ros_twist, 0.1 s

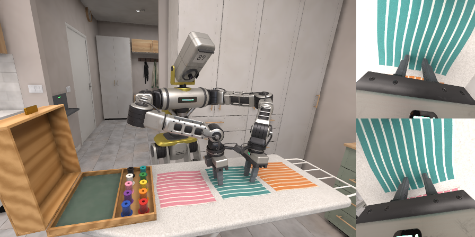R 460 -19 894, 4 16 -99, 97 -24 0, 36. L 494 119 894, -2 -7 -100, -97 24 0, 34. Base. Camera 930 -414 1310, -88 39 -26, 39 92 2

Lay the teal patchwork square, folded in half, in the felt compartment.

right_twist: {linear: {x: -0.005, y: 0.000, z: -0.015}, angular: {x: 0.00, y: 0.00, z: 0.00}}
right_gripper: {position: 0.036}
left_twist: {linear: {x: 0.000, y: 0.000, z: -0.017}, angular: {x: 0.00, y: 0.00, z: 0.00}}
left_gripper: {position: 0.034}
cmd_vel: {linear: {x: 0.000, y: 0.000}, angular: {z: 0.00}}
